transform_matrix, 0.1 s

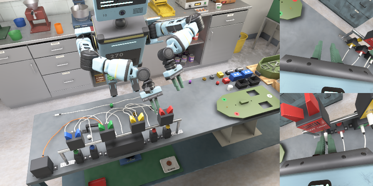R 683 44 169, 62 15 -77, -1 -98 -20, 9. L 587 219 203, 57 25 -78, 42 -91 1, 24. Base. Camera 1312 -229 952, -70 20 -69, 30 95 -3
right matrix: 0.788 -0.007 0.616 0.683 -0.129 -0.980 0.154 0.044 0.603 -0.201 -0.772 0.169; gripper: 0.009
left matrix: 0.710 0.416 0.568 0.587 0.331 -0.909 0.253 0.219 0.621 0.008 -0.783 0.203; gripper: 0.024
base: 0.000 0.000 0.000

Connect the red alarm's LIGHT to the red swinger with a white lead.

right matrix: 0.787 -0.006 0.617 0.688 -0.129 -0.980 0.154 0.044 0.603 -0.201 -0.772 0.169; gripper: 0.000
